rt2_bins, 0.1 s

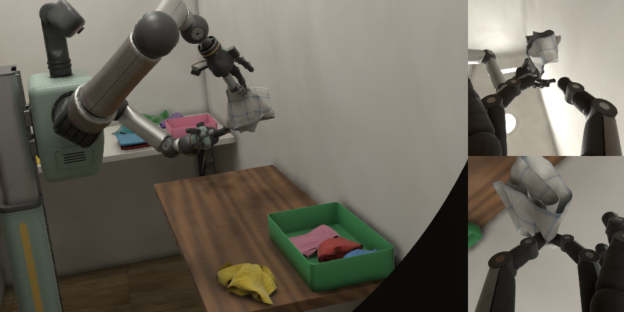R 542 -123 366, 58 21 -79, 35 81 47, 0, tips 0 -9 144, 23 78 145, 0 9 146, -23 77 145. L 512 66 206, 24 -90 38, 97 26 0, 30, tips 0 25 145, 23 -101 130, 0 -23 147, -23 -103 129. Base. Camera -3 -1859 686, 27 92 -27, 95 -30 -9

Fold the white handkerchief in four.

0 128 128 128 128 128 128 255 128 128 128 128 128 128 128 128 128 128 128 128 128 128 128 128 128 128 194 128 128 128 128 128 128 128 128 128 128 128 128 128 128 128
